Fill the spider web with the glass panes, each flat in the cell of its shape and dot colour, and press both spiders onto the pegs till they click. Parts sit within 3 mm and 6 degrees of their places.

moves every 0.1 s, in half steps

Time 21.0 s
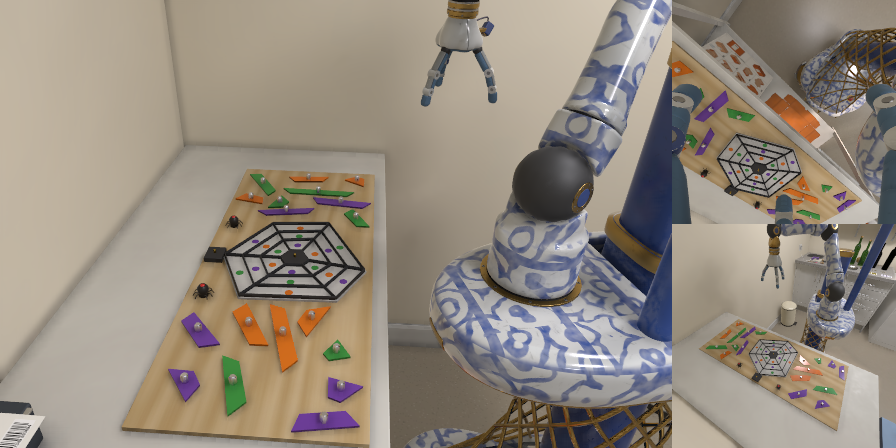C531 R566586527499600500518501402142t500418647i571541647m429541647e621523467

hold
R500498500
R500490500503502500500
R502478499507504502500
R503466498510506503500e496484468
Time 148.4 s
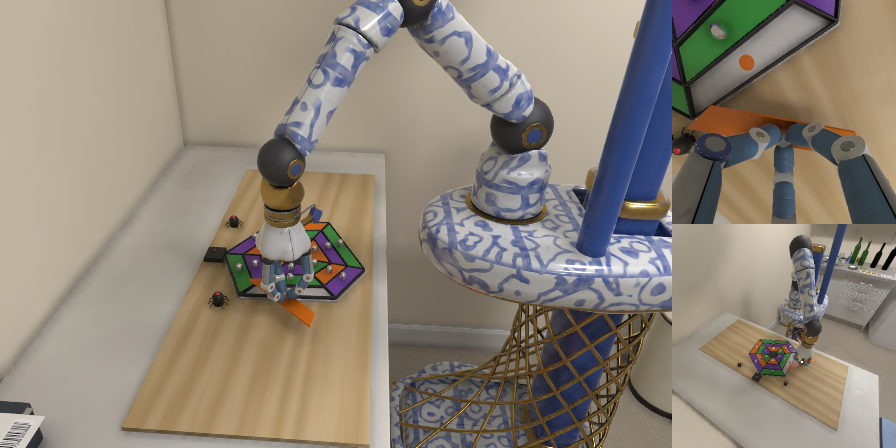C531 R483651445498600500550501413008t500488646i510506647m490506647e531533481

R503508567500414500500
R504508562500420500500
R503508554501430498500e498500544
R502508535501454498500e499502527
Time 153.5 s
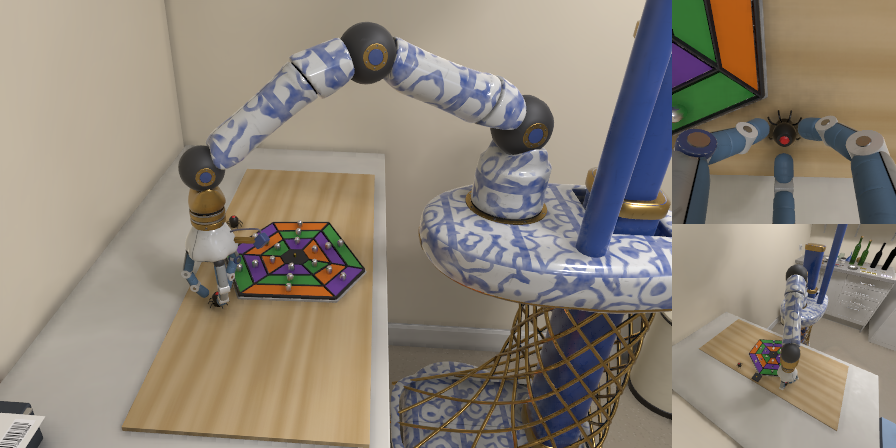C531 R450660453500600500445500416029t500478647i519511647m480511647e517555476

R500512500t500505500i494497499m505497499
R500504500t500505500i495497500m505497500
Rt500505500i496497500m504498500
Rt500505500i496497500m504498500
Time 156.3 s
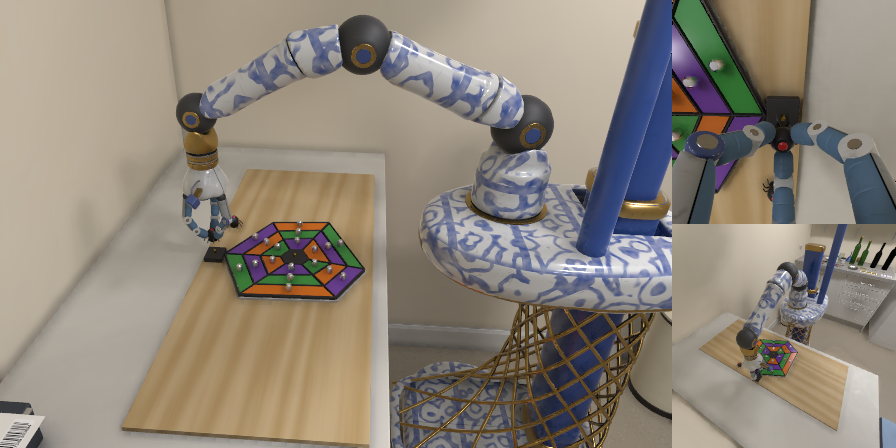C531 R441650492500600500417500555017t500483646i513508646m484509646e516554486

R500518500505498504500
R501522498
R500520500504500501500
R500516500
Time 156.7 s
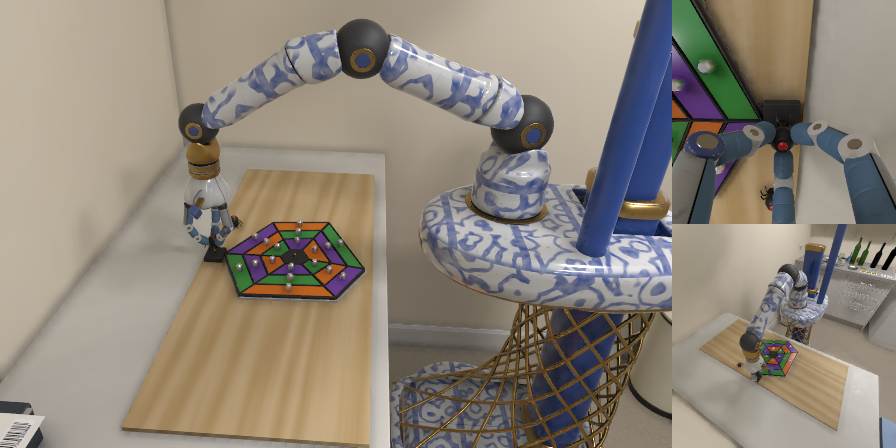C531 R441654492499600503416497555017t500483646i513508646m484509646e515555485

R500512500500500500500
R500508500
R500508500
R500508500
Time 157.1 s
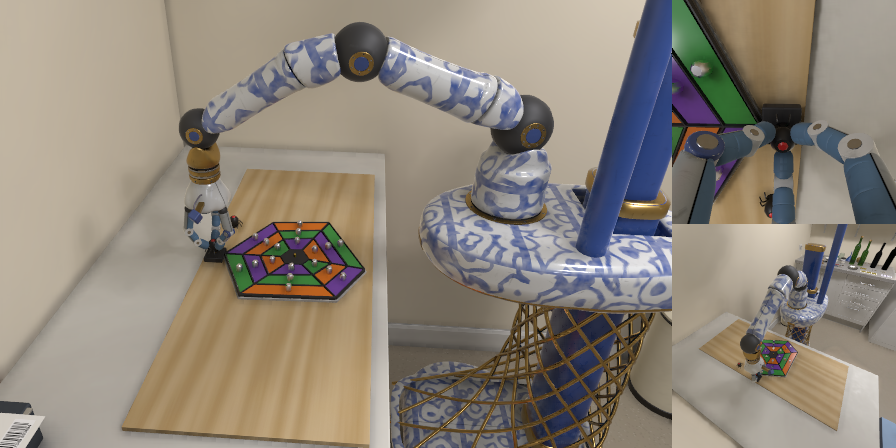C531 R441657492499600503416497555017t500483646i513508646m484509646e515557485

R500508500
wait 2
R500500500
hold
Rt500507497i493495497m510494495
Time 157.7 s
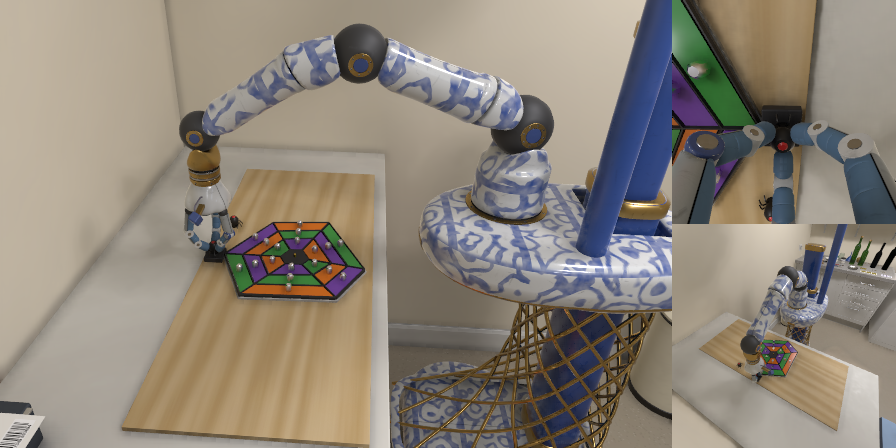C531 R441657492499600503416497555017t500483646i513508646m484508646e514557485

Rt500512495i487492493m516491491
R500502500t500514493i484490490m519489488
R500504500t500514493i483490490
R500506500t500515492i482490489m520489488
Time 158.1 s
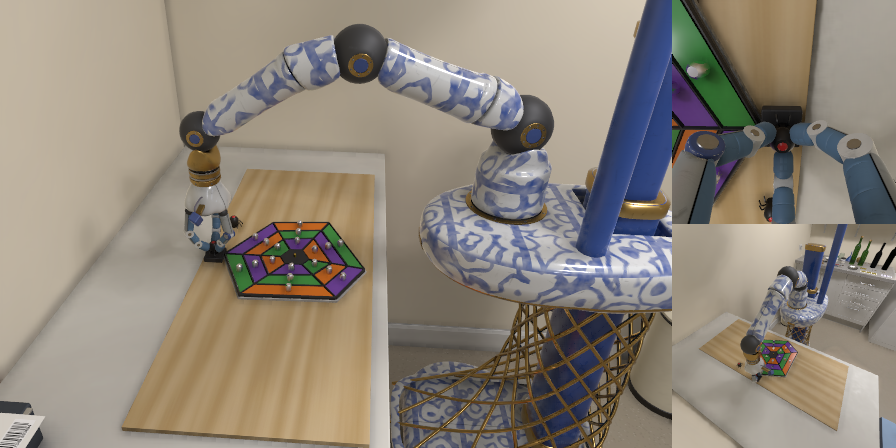C531 R441658492499600503416497555016t500484646i512507646m485508646e514558485

R500510500t500517491i480489487m522488486
R500516500t500519490i478487485m524486484
R500522500t500520489i477486484m525485483
R500528500i476486483m525486483
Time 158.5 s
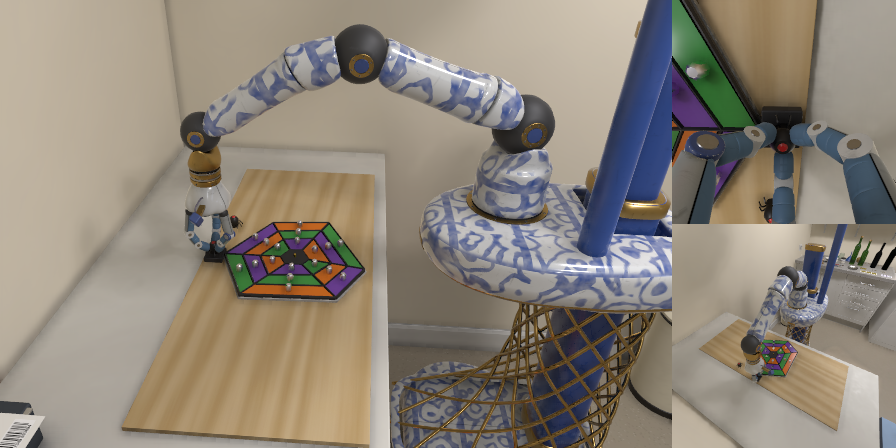C531 R442658492498600503416497555015t500484646i512507645m485508645e514558485

R500532500m525486484
R500534500
hold
R500534500
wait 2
R500520500
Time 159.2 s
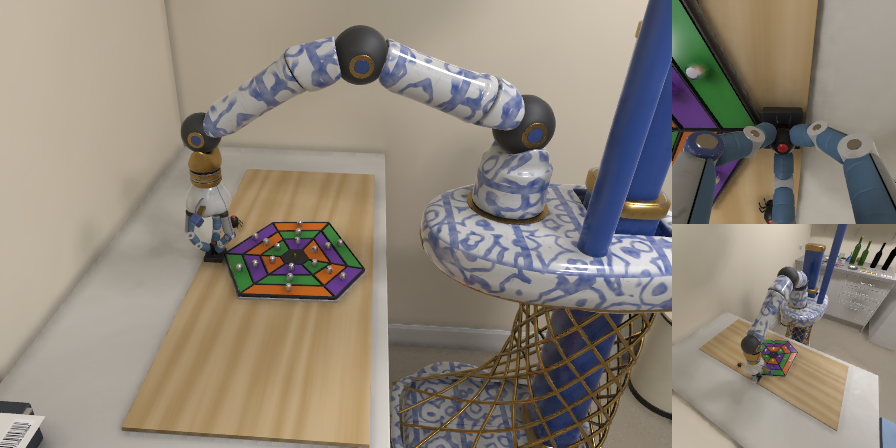C531 R442658492498600503416497555015t500484645i512507645m485508645e514558485

R500506500
R500498500
R500494500
R500494500t500517491i479487486m522488486
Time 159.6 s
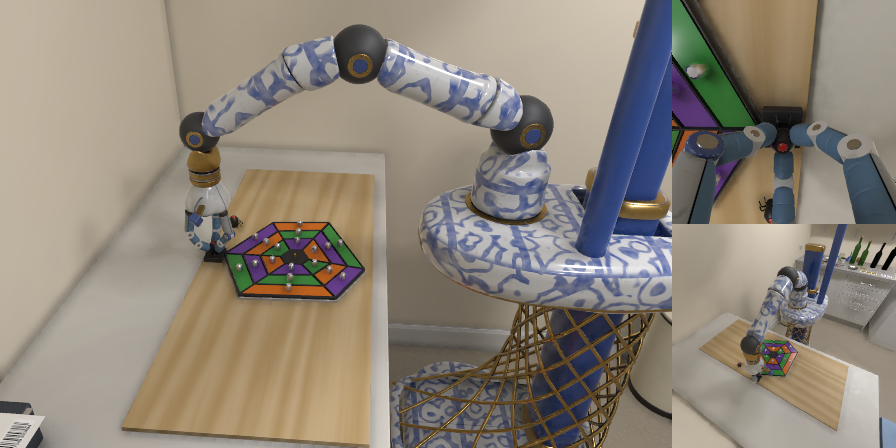C531 R442658492499600503416497555015t500484645i512507645m485508646e514558485

R500494500t500518490i478486484m524487484
Rt500519490i476486483m525486483
hold
Rt500515493i481489488m520489488
R500498500t500505498i493496497m507496497
R500500500t500499500i501500500m499500500
R500502500i501501500m499501500
Rt500499500i502501500m499501500
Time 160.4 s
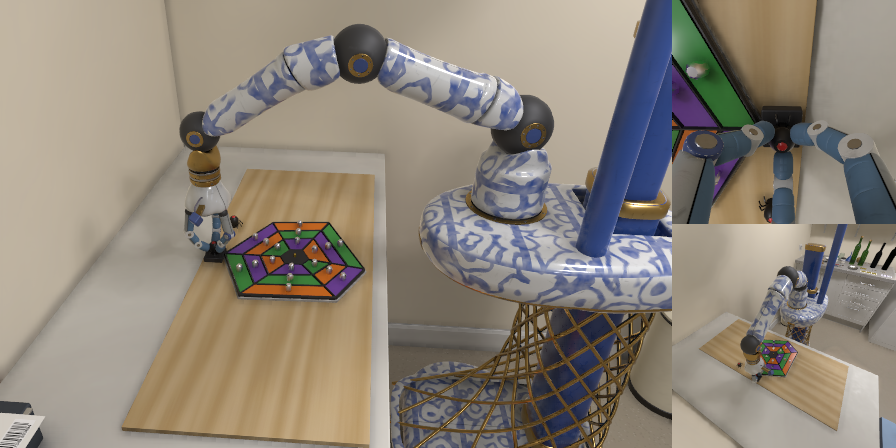C531 R441658492499600503416497555019t500482646i513508645m483509646e514558485

R500500500t500498499i503502500m499501499
R500498500t500494500i508504501m495503500
R500490500t500489500i513507501m491506500
R502480501t500492501i510505501m493505501
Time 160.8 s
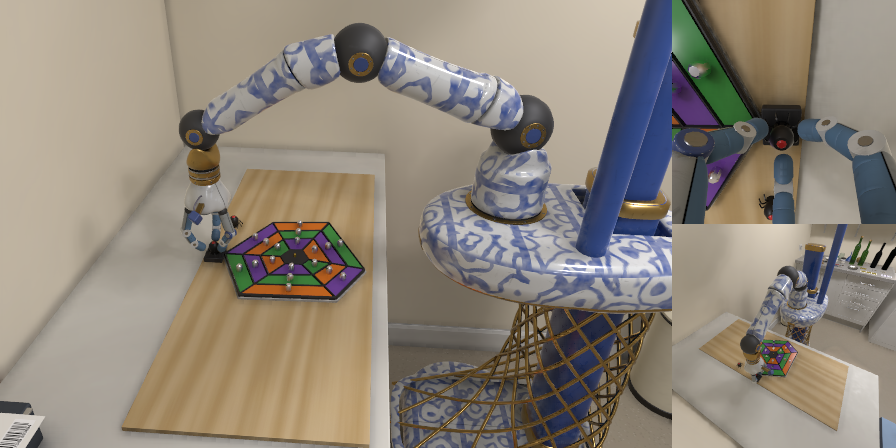C531 R441656492499600503416497555035t500474646i522513646m478513646e515557485

R502472504500494500500
R501468511500484500500i502501500
R504472527498464499500
R510480542498444499500
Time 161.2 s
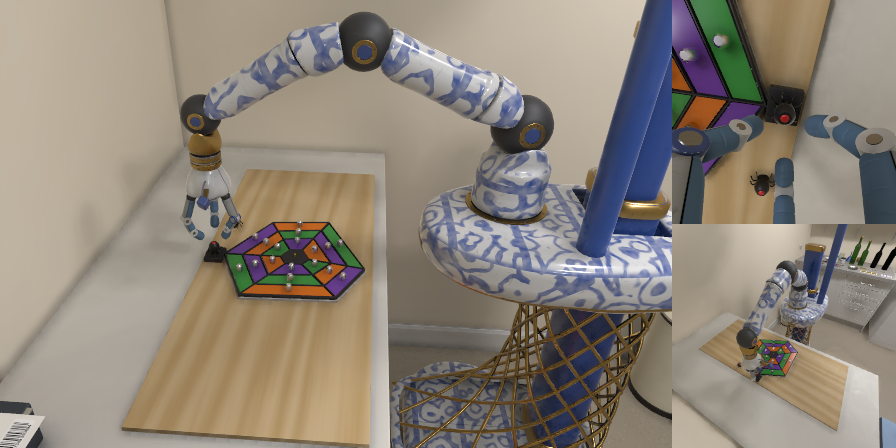C531 R442650496498600502407498537041t500471647i525514646m475515647e516553487

R511490553498430499500
R510498557498422499500
R509502559498420499500
R511504560500418497500
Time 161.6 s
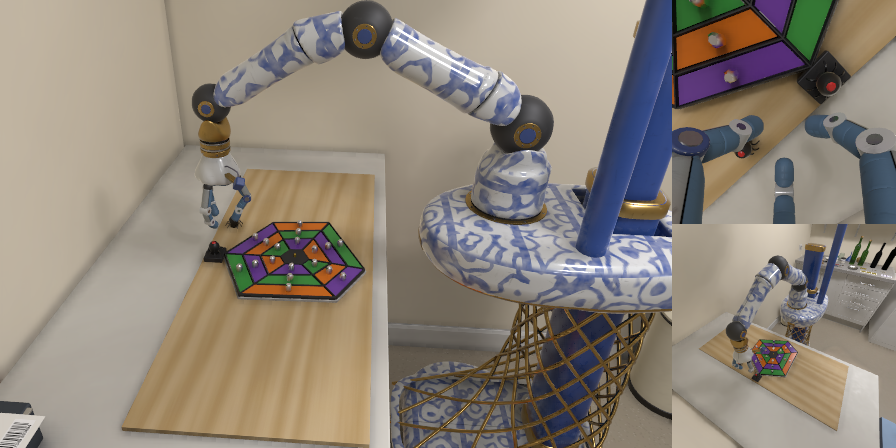C531 R444650509498600501402498479042t500471647i525514646m475515647e518551498

R511508560500418497500
R509510559500420497500
R510510554501426498500
R509510546500436500500
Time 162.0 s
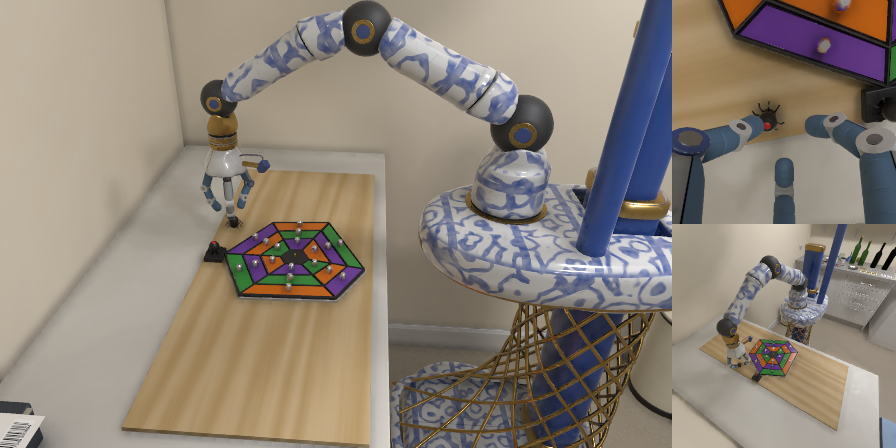C531 R447652521499600500430500428042t500471647i525514646m475515647e519552509

R506508531500456500500
R502506517500478500500
R501504506501492498500
R502500501
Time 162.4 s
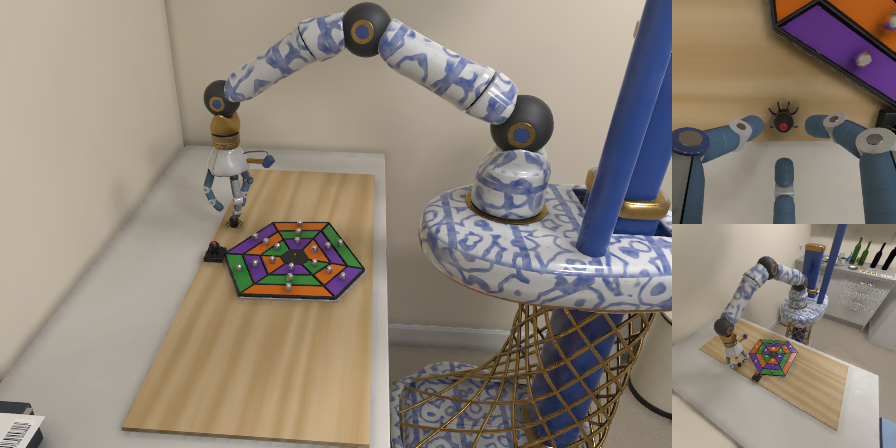C531 R447653525500600500442500418042t500471647i525514646m475515647e519553513

R501498498500500500500
hold
R500502500t500503500i498499500m502498500
R499512502t500505500i496498500m504497500
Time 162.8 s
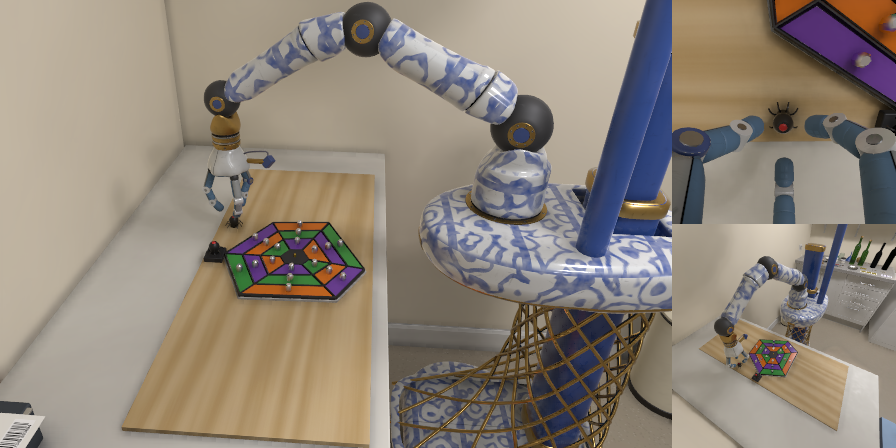C531 R447653525500600500442500418040t500473647i525514646m476514647e519553513

R499524502t500505500m504497500
R500528500t500505500i496498500m505497500
R502528501t500505500i496498500m505498500
R502520501t500505500i496498500m505498500
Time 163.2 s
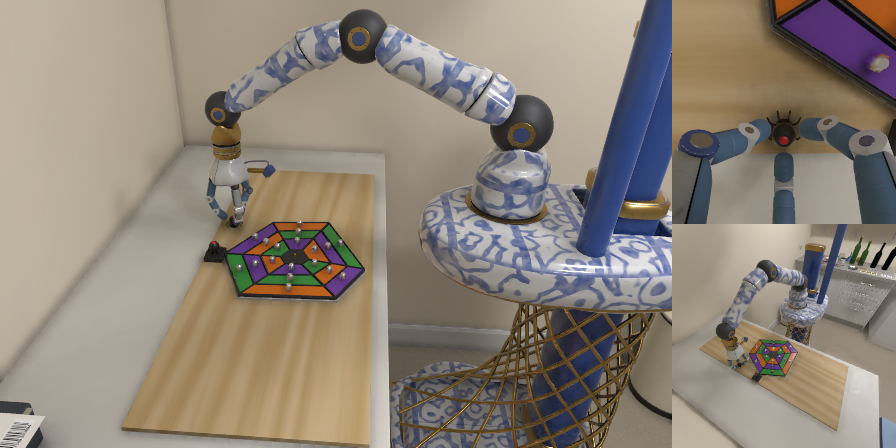C531 R447659525500600500442500418027t500479647i520512646m481511647e518557513

R500512500t500505500i496498500m505497500
Rt500505500i496498500m505497500
R500502500t500505500i496498500m505497500
R500500500t500501500i496497500m501499500
Rt500502499i498499499m503498498
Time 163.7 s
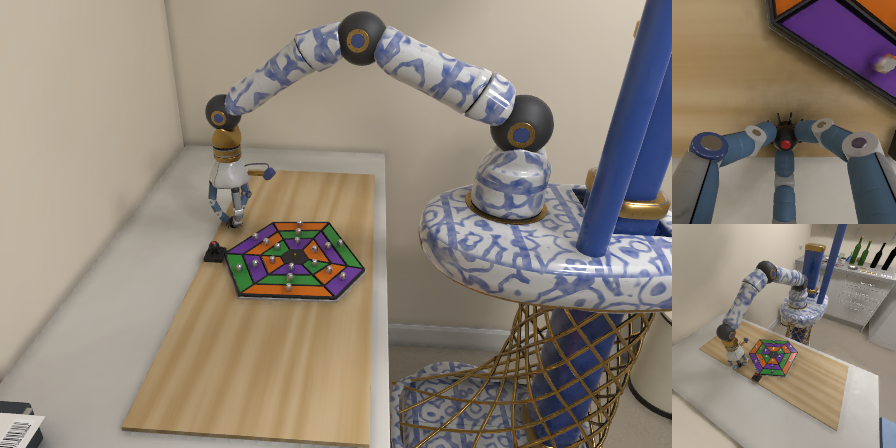C531 R447660525500600500442500418019t500484647i516510647m485509648e517557513

R500498500t500505497i494496497m507495496
R500490500t500507497i493496496m509494495
R501476498
R507464495500506500500i493496496
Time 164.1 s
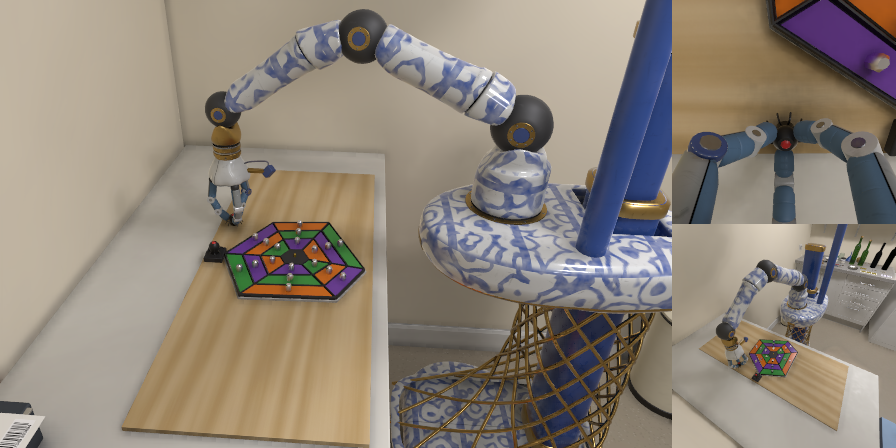C531 R447658525500600500442500418018t500484647i516509646m486508647e518556513

R513456490500516500500
R530460473500538500500
R548470454501558498500
R561484441501574498500e530440444
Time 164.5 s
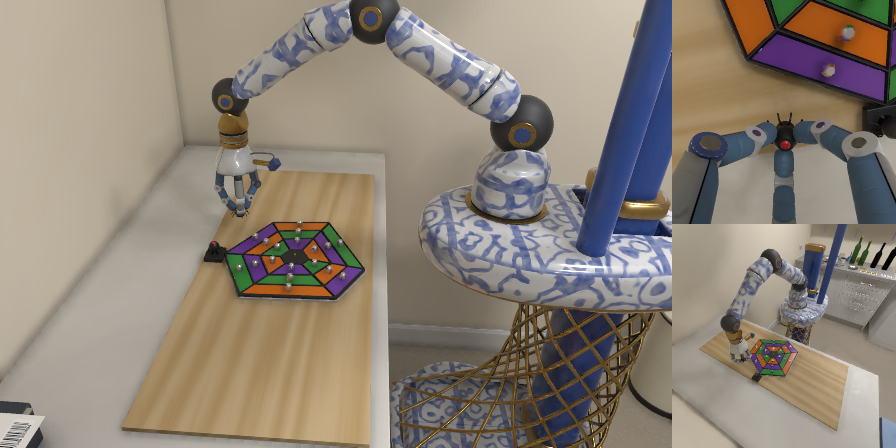C531 R454650519500600501422500437017t500484647i515509646m486508647e523545508

R567494436500582500500t500508497i492495497m510494495e531444440
R571498434498586499500t500508496i491495496m511494494e532450441
R570498436498586499500t500509496m512493494
R568500434498588499500i490494495
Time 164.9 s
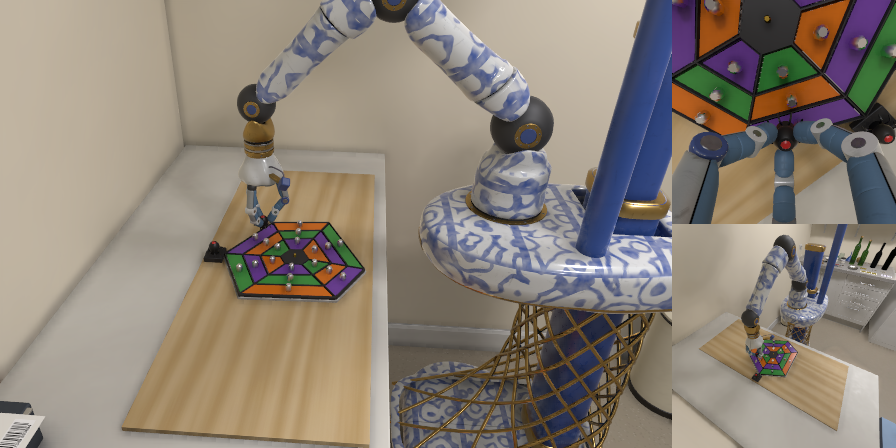C531 R469649504500600500400500496017t500485646i515509646m486508647e530533495

R568500434500586497500
R563500441500578497500
R554498449500566500500
R535498466500544500500
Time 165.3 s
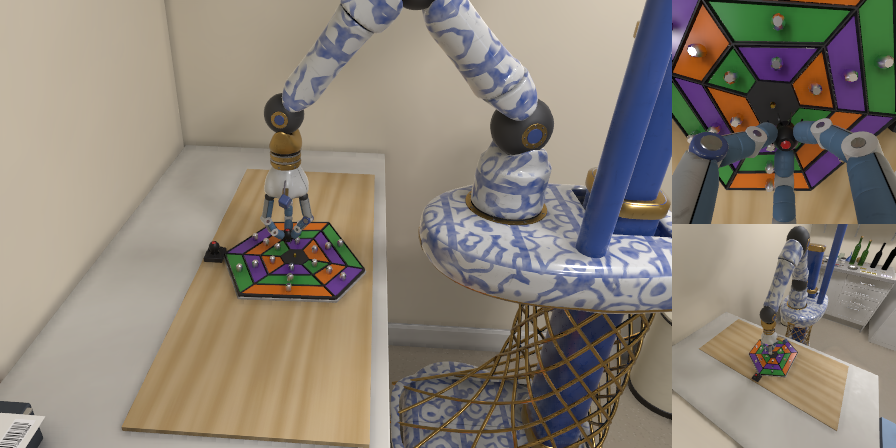C531 R482649491500600500415500552017t500485646i515509646m486508647e537527484

R519500482500524497500
Rt500507497i492495496m510494495
Rt500505498i493496497m508495496
hold
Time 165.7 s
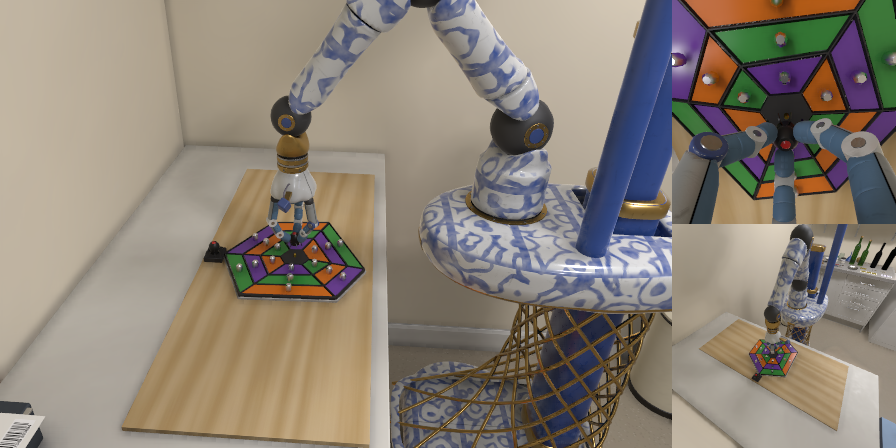C531 R485649489501600500421501561017t500485647i515509646m486508647e539526482

Rt500506497
R500502500
R500510500502500501500
R500518500504500501500
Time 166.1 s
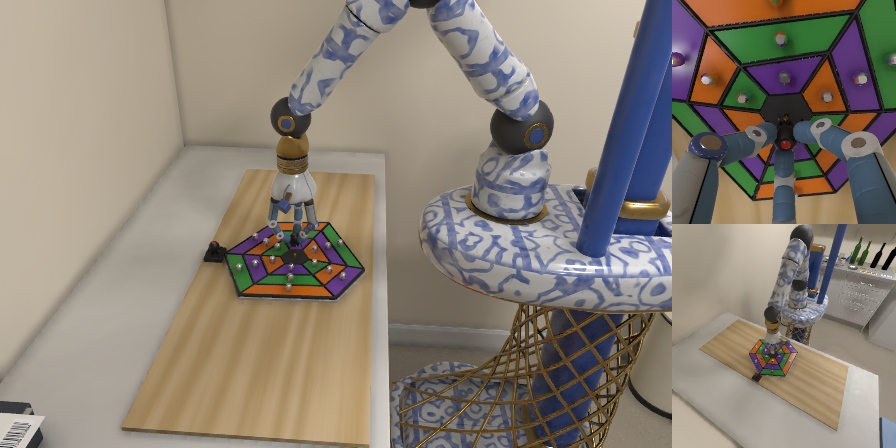C531 R485650489500600500421500561017t500485646i515509646m486508647e538527481

R500522500
R499522502
R499516502
R500510500
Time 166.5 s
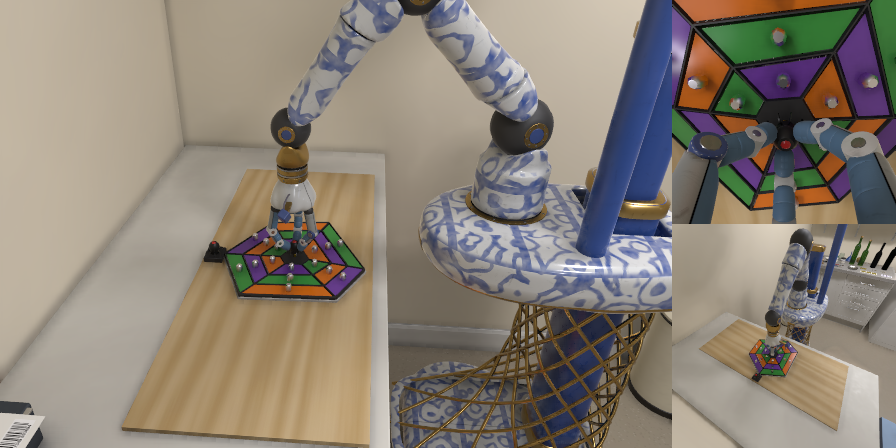C531 R485655489500600501421499561017t500485646i515509646m486508647e535529481

R501510498
R500510500
R500508500
R500506500
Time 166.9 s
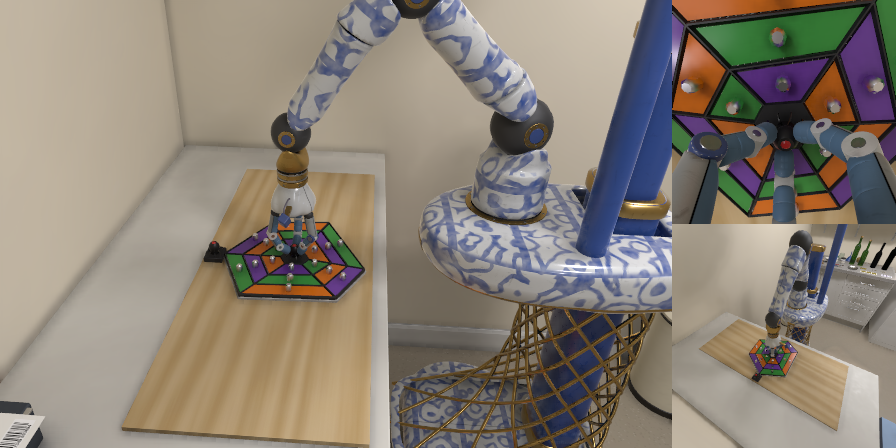C531 R485657489500600502421499561017t500485646i515509646m486508647e534530481

R500504500
hold
hold
Rt500511495i487493494m514492492
R500504500t500518491i480489488m522487486
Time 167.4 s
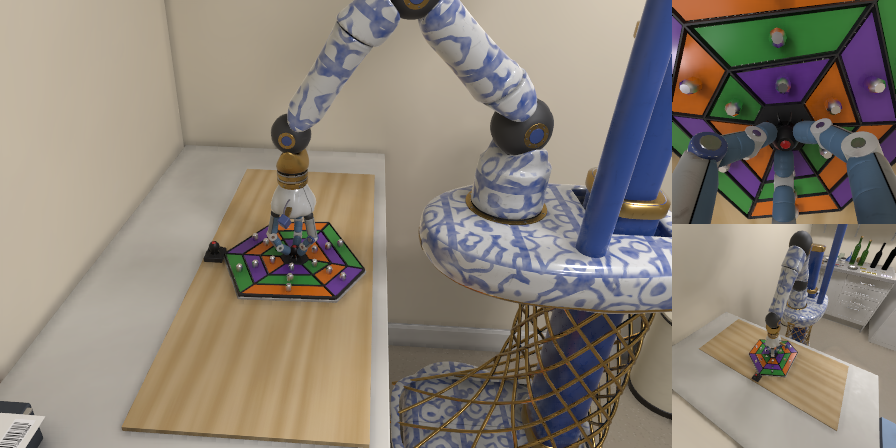C531 R485657489500600502421499561017t500485646i515509646m486508647e534530480

Rt500521488i475486483m526485481
R500508500
R500512500
R502516501m525486483
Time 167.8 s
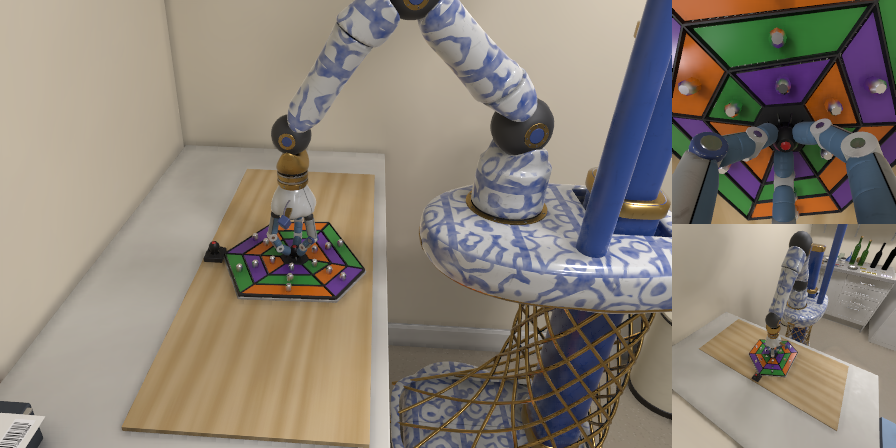C531 R485658489500600502421499561015t500486646i515509645m487508646e534531480

R502522501
R500526500
R500530500
R500532500
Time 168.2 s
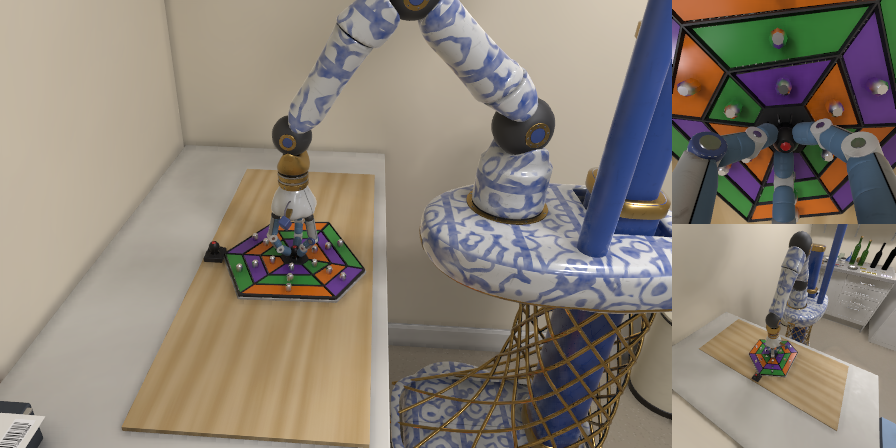C531 R485658489500600501421499561015t500486645i514509645m487508645e533531481

R499534502
hold
hold
R500518500
R500506500
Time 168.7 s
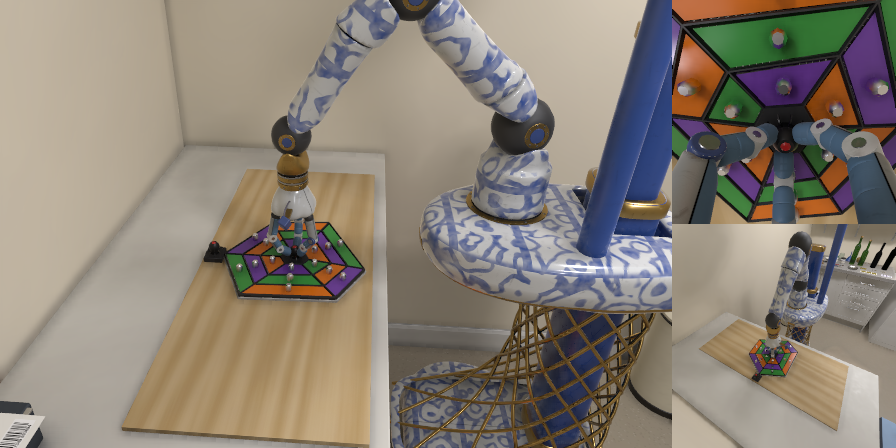C531 R485658489500600501421500561015t500485645i514508645m487507645e533531481

R500498500
R502494501
R502494501t500518491i479488487m523487485
Rt500519490i477486485m525486484
Rt500520489i475486484m526485482
hold
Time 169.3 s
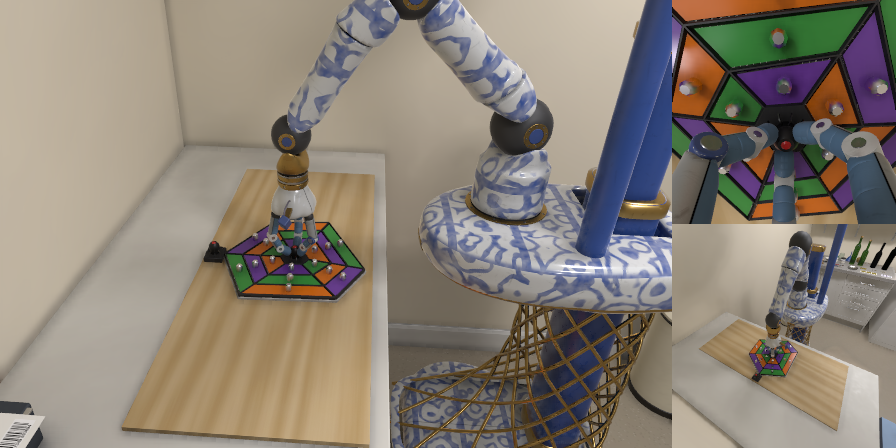C531 R485658489500600501421499561015t500486646i515509646m487508646e534531481

Rt500515492i481489488m520488487
R500498500t500505498i493496497m507496497
R500500500t500499500i501500500m499500500
Rt500499500i501501500m499501500
R500502500t500499500i502501500m499501500
Rt500498500i502501500m499501500
R500494500t500493500i505503500m495503500
